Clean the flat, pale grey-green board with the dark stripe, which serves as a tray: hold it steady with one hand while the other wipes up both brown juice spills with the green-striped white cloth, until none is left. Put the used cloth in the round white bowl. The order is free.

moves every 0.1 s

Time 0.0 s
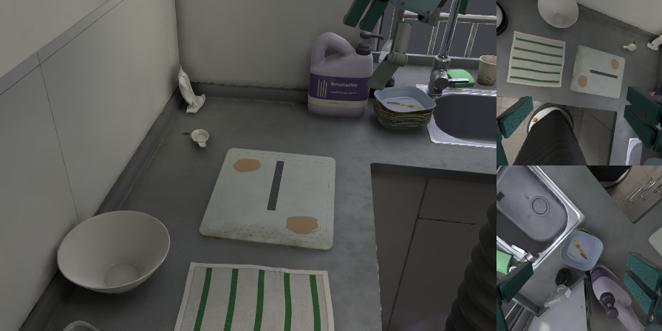C535 R618590539500600500419500442120e651552493 L539560405468592524498474597120e551506332

R500500500500500500488
R494502498499503502500
R485507494496507505478
R475511488492513509500
R465514481489519512485
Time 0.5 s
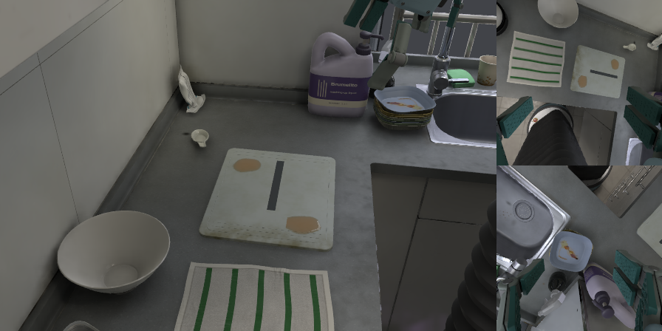C535 R612593536493600494413491451096e650550492 L539560405468592524498474597120e551506332

R461514477487522512500
R461513475485522512483
R462511473483522512500
R463510471482522511483
R463509471481522511500
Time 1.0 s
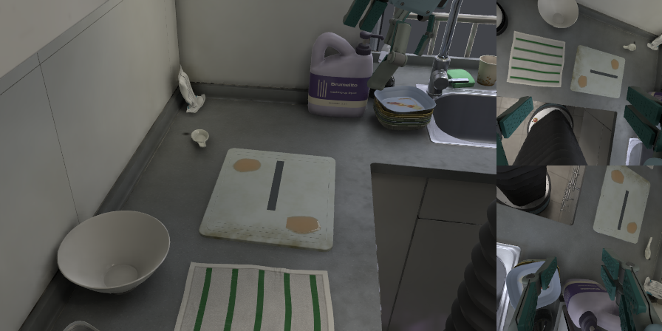C535 R590600522466590474407465498060e648551490 L539560405468592524498474597120e551506332

R464507472481521510484
R464506472480521509500
R465506473480521509500
R465506473479520509500
R464506473478520509500
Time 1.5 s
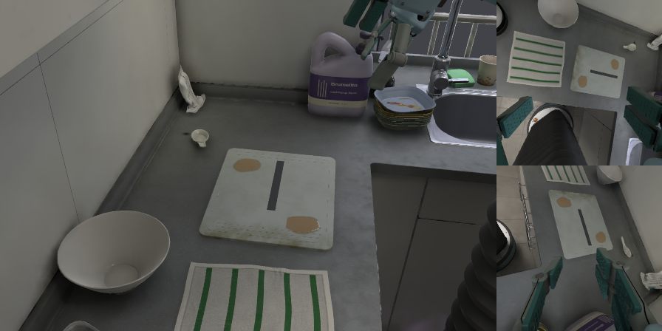C535 R571604507442572462421459545048e646559485 L539560405468592524498474597120e551506332

R465505473478520508500
R466504473478520507500
R467504474478520507500
R468504474478520508500
R473502478481517507500
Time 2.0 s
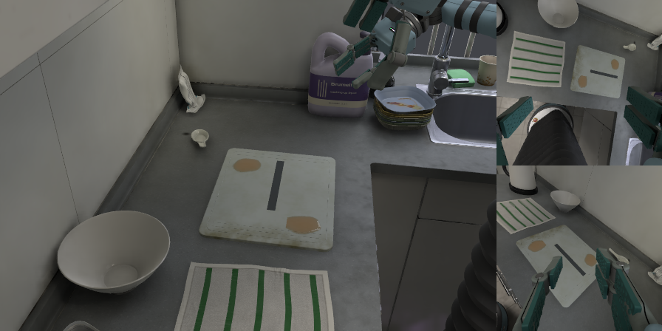C535 R556606495423551462444474579048e644569476 L539560405468592524498474597120e551506332

R479501483485513505500
R487501490490509504500
hold
hold
R501500500
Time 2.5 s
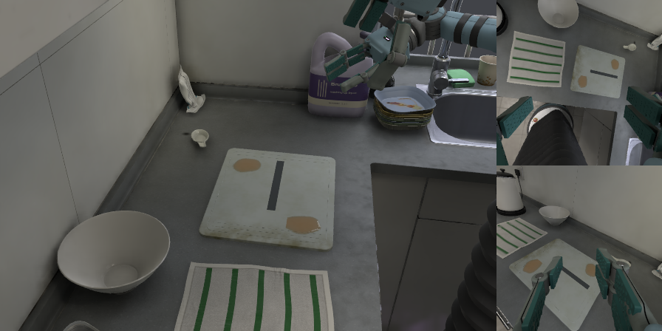C535 R549606490415541466457484589048e643574471 L539560405468592524498474597120e551506332

hold
hold
L498501500
L490508499499498502500
L478519497497496504500
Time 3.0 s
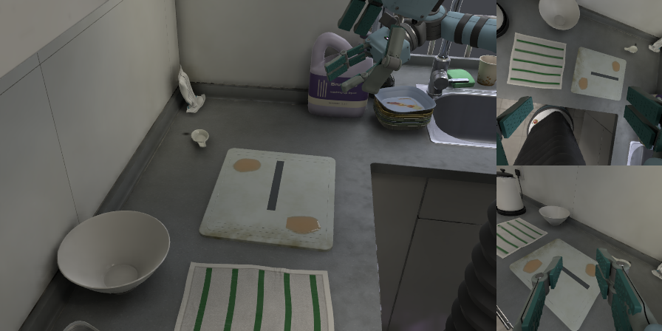C535 R550606490415541466457484589048e643574470 L536562405466591522497475597120e550509332

L465531494495492507500
L456544487493487509500
Re501500500 L455554477491482510500e488558508
Re501500500 L463558465490479511500e496563503
L475557456488477511500e505563498
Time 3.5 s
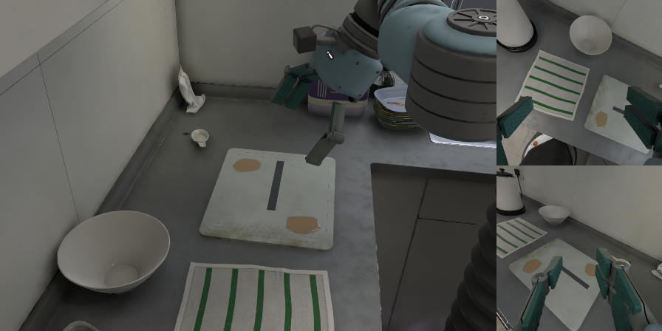C535 R549606490415541466457484589048e643574470 L515588395451587498473487595120e543536336

L488547454489478510500
L497536459490482508500
L501520473493489505500
hold
L500501496
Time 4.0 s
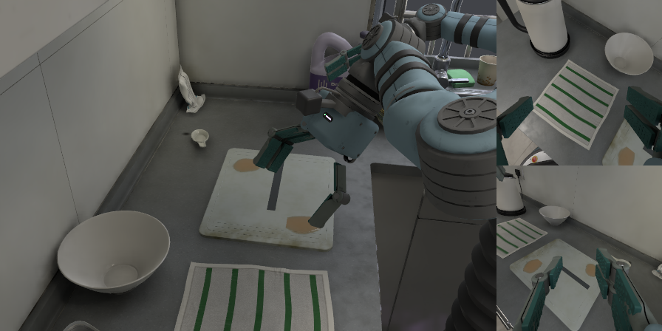C535 R550606490415541466457484589048e643574470 L513601381446581478454494588120e547554334

hold
hold
R500500500
R500503500e500502501 L501503500e501507501
R500508500e500508501 L501508500e501512501
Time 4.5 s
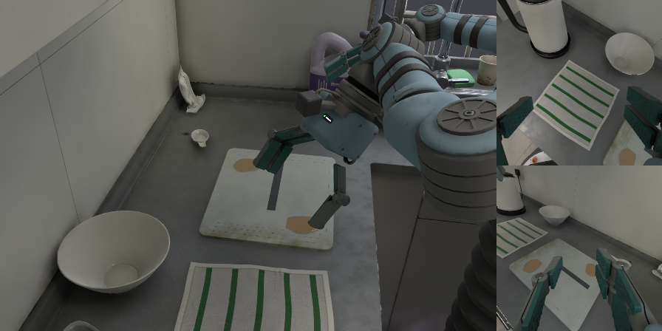C535 R549607490415541466457484589048e643574471 L513601381446581477454494588120e547554334

R501515500e500516500 L500515500e500517500
R500520500e500519501 L500520500e501522500
R500525501e499518502 L500525500e503529501
R500523501e499518502 L500523500e502527501
R500520500e500519501 L500520500e501523501
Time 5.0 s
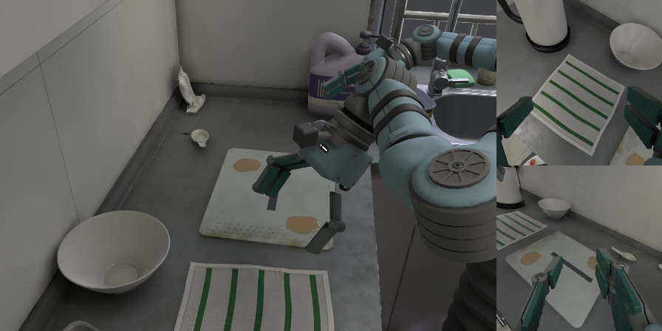C535 R550618490415541466457484589048e643583471 L513612381446581477454494588120e549566334

R500518500e499519500 L501517500e499519500
R500519500e499520500 L501519500e500520500
R500519500e500521500 L501519500e499520500
R500520500e500520500 L500520500e500521500
R500519500e500519500 L500519500e500520500
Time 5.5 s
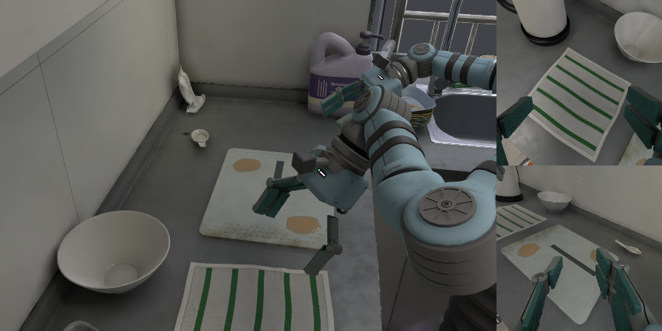C535 R550629490415541466457484589048e643593471 L513624381446581477454494588120e549577334

R500519500e500519501 L500519500e500519500
R500518500e500520500 L500517500e499518500
R501519500e500521500 L500520500e499520500
R501518500e500521500 L500519500e499519500
R500519500e500520500 L501518500e499519500
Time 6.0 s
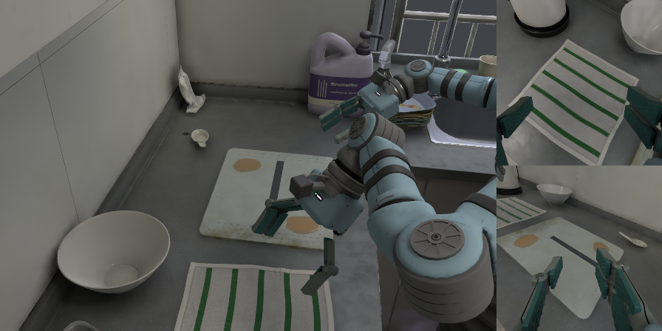C535 R550639490415541466457484589048e643603471 L513634381446581477454494588120e549587334

R500520500e500520501 L501519500e499520500
R500519500e500520500 L500519500e499520500
R500520500e500520501 L500520500e500521500
R500519500e500520500 L500519500e499519500
R500516500e500521499 L500516500e497514500
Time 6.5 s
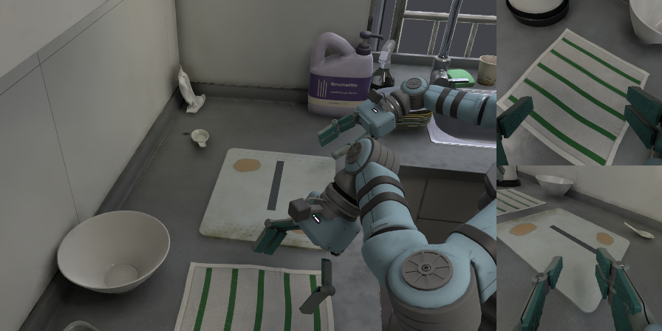C535 R549649490415541466457484589048e643614471 L513643381446581477454494588120e548597334

R501510500e500519499 L500510500e496507500
R501504500e500510499 Le497502500
Re500503500
hold
hold
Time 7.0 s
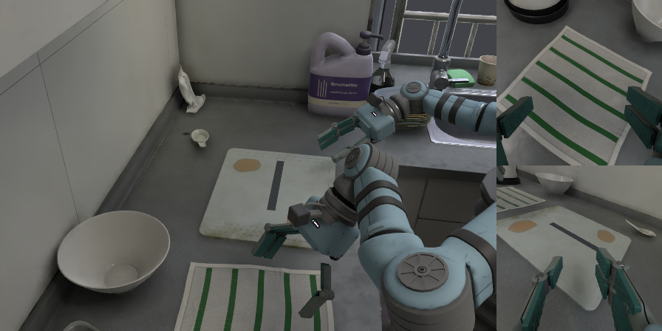C535 R550651490415541466457484589048e643619470 L513646381446581477454494588120e547598334

R500501500
R500501500500500500482
R497502497502500499500
R494503494505500499500
R494508494508501500500
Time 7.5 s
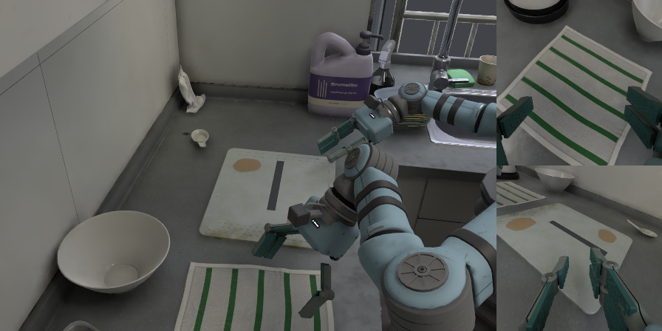C535 R548652489416542467457482588030e642619469 L513646381446581477454494588120e547599334

R495515495509501500500
R498518498506501499500
R500517499
R500513500501500500500
R500509501
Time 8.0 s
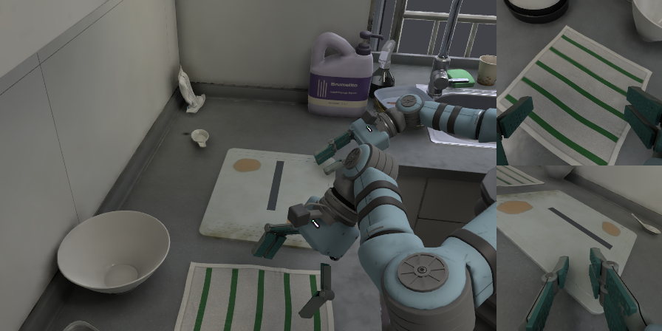C535 R547659488415545472457474587030e642620468 L513646381446581477454494588120e547599334

R501507501
R501509501
R500509501 L499502501
R500510501
hold
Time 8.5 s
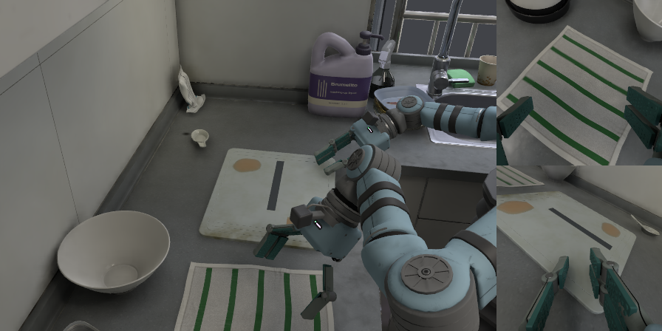C535 R547660488415544472458473586030e641618469 L514646381445581477454494588120e547599334

hold
L497502502
R500511500 L492508501
L487516500499500499500
L482524497
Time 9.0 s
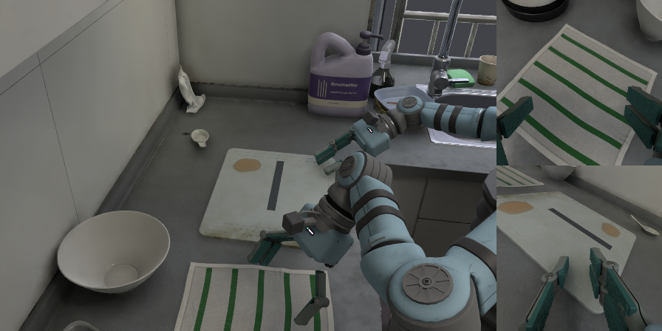C535 R547660488414543472458473586031e641618469 L511650380446581477454495588120e548602334

L480529495499500500500
L482530495
L486528496
L489521498
L492516499501501501500
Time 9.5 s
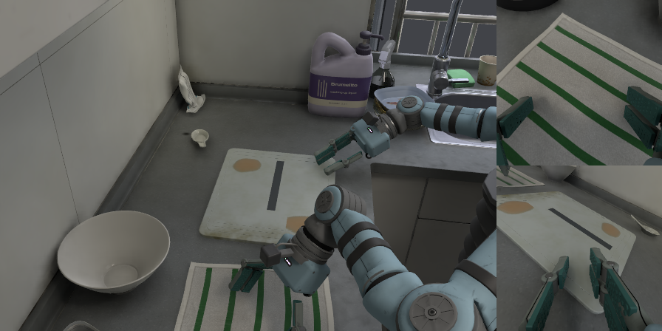C535 R547660488414543472458473586031e641618469 L504662377446581476453495588120e554612335

L495511501
L497507501
L499505502
R499511501 L500504502500500500490
L501502503500500499490
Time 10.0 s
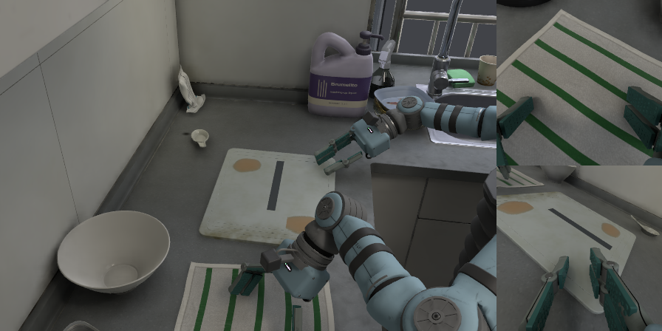C535 R547660488414543472458473587031e641618469 L504664377445580477454494589118e555614334

L501500503500500500490
L501502503501500500490
L500503503501500500490
L499503503502500500490
L498504502502500500490
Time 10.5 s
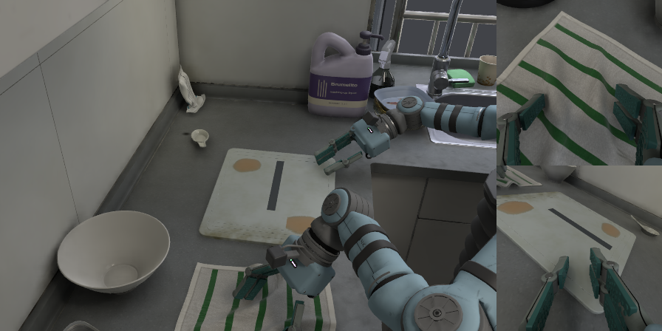C535 R547660488414543472458473587031e641617469 L505662378444580478454492589094e554612334

L498504502502500500490
L499505503502500499490
L499505503501500499490
L499505502500500499490
L499505502500499499490
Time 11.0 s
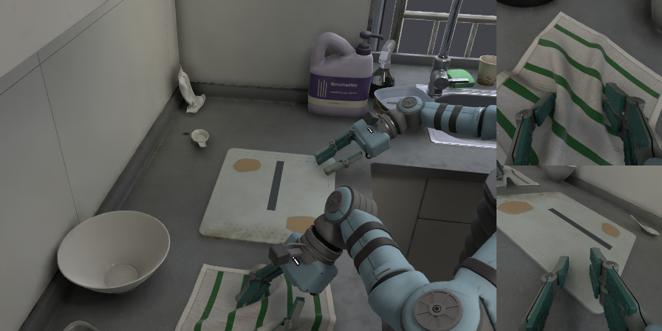C535 R547660488414543472458473587031e641617469 L506661378444580480454490588070e553610333

L500505501500499499490
L500505501500500499490
L499505501499500499490
L499505501499500498490
L500505501499500498490
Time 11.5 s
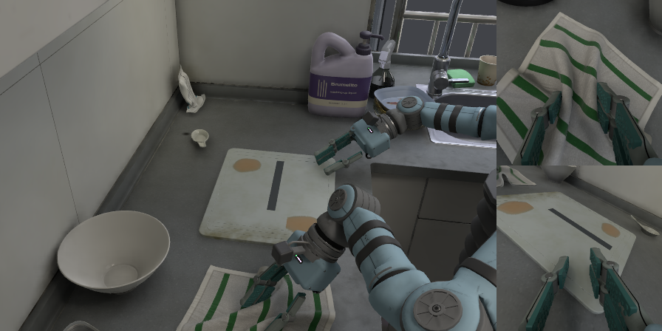C535 R547660488414543472458473587031e641617469 L507660379444580481454489588047e553610333

L499505500499500498490
L498506500498500498490
L498506499498500498490
L498506499498500498490
L498507499499500499490
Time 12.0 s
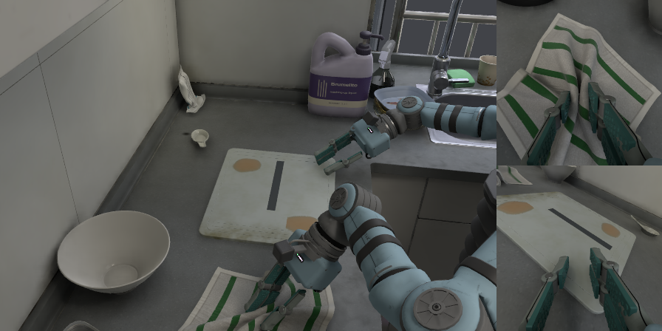C535 R547660488414543472458473587031e641617469 L507660379444580481454489588023e553609333

L498507499499500499490
L498507499498500498490
L497507499498500498492
L497507499499500498495
hold
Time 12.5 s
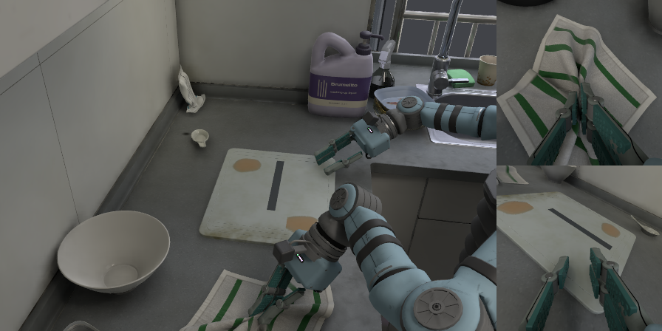C535 R547660488414543472458473587031e641617469 L507660379443580481455489588003e553609333

hold
hold
L496492505497502499500
L495479510495505500500
L496465517495509501500
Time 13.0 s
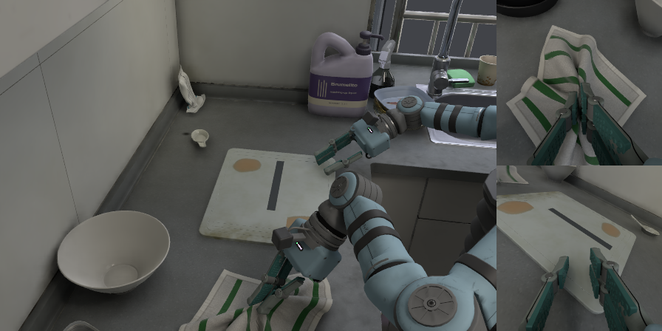C535 R547660488415544472458473586031e641618469 L507654381443580481459492591003e552609334

L500457522495512502500
L502453529497516503500
L503456533500517503500
L503464537503518503500
L504470541505518502500
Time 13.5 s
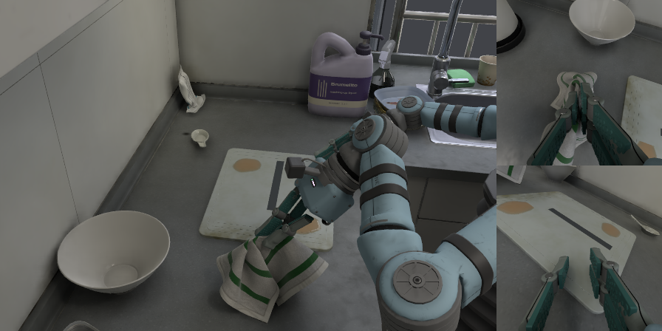C535 R547660488414543472458473586031e641617469 L510631397435576499487491599003e546605340

L505477543506518502500
L506482545507518501500
L508489547508519500500
L509496549508519500500
L512506552506519499500
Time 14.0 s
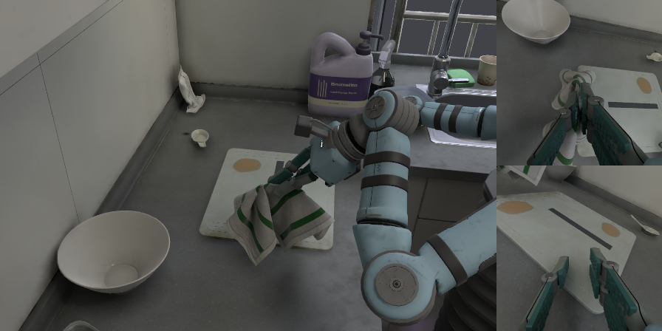C535 R547660488415544472458473586031e641618469 L516624419439574529519479596003e547616354

L513516552504518497500
L514529545500516496500
L513541536497513496500
L512551524493511497500
L510554513490508497500
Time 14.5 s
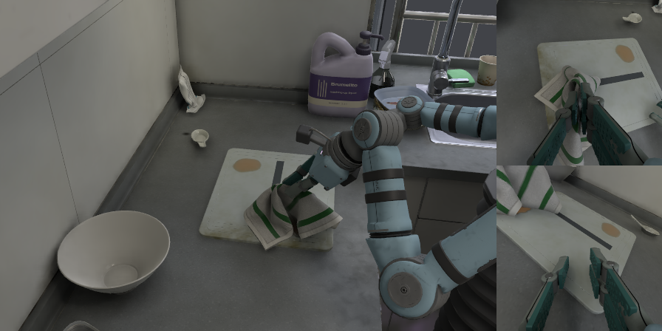C535 R547660488414543472458473587031e641618469 L523642437452580537540482590003e561636372

R499510501 L507551505489506498500
L505542501490505499500
L503528500492503499500
L501517500
L499509501498501500500
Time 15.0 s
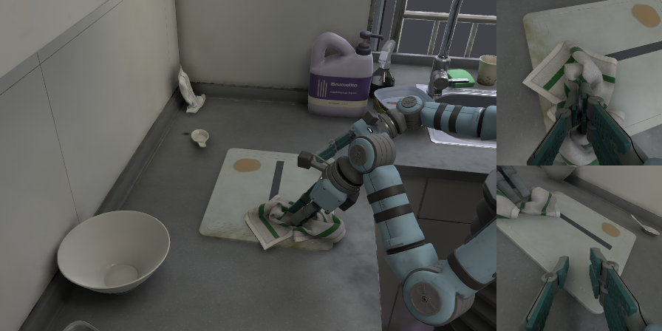C535 R547660488415544472458473586031e641618469 L526658436455584529544493589003e572643375

hold
hold
hold
hold
L497503502
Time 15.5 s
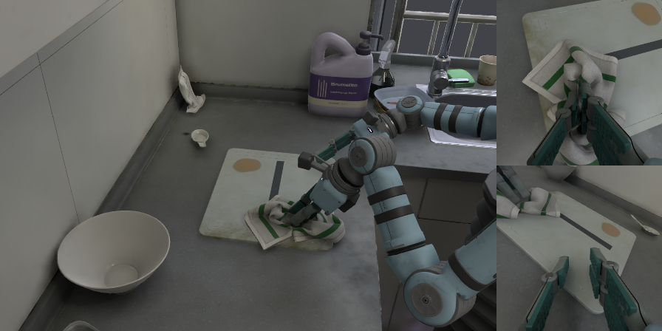C535 R547660488415544472458473586031e641618469 L526658436455584529545493589003e573643375

L496504503
L496504503
L496504503
hold
hold
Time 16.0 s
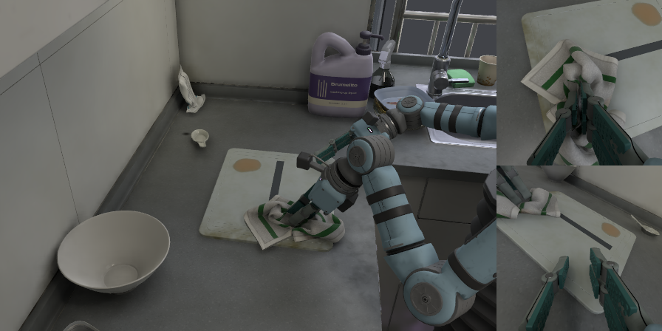C535 R547660488415544472458473586031e641618469 L525658437455584529545493589003e573643376

R500511501
L501503499
L507502493500500500500
L508502488
L502502485500500500500
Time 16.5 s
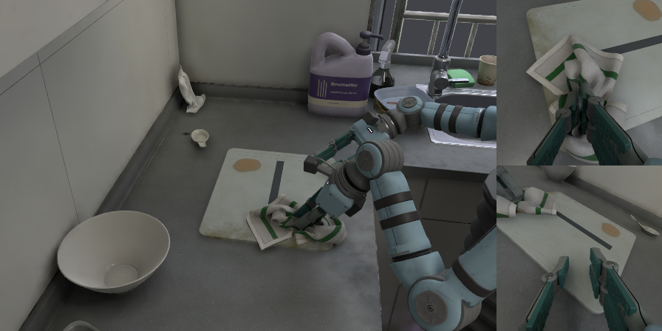C535 R547660488414543472458473587031e641618469 L528658433455584530545493589003e573644372

L491503495
L478503516
L472502535
R499511501 L472502544
L480502545
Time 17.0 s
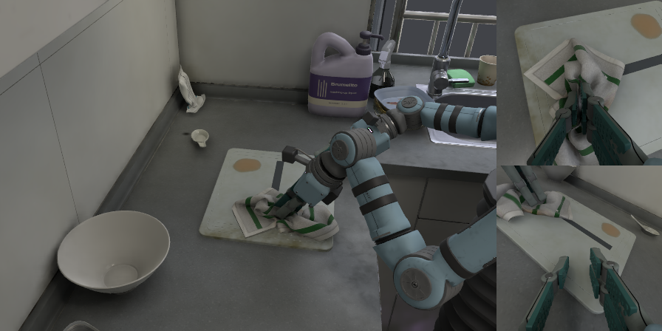C535 R547660488414543472458473587031e641618469 L518658444455585529545493589003e570641381

L490502544
L505502531
L522502511
L531502490
R500510500 L531503475
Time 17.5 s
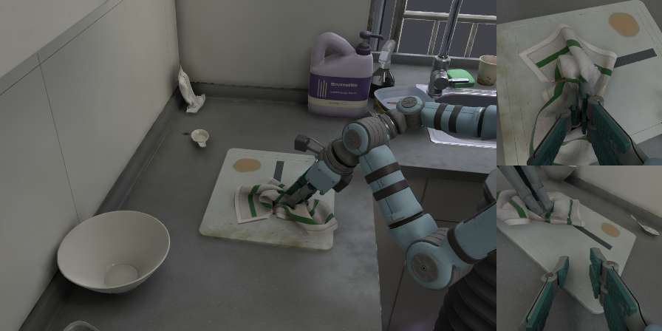C535 R547660488414543472458473587030e641617469 L527658450454584530545493589003e578643393

L525504465
L516503459
L504503460
L490503464
R499511501 L476503477
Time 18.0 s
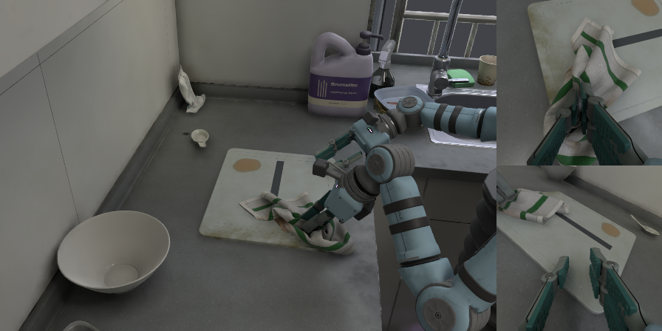C535 R547660488414543472458473586031e641618469 L532658432454583530545492589003e576645369

L467502495
L464502514
L466502531
L474502544501501502500
L483502551502503504500
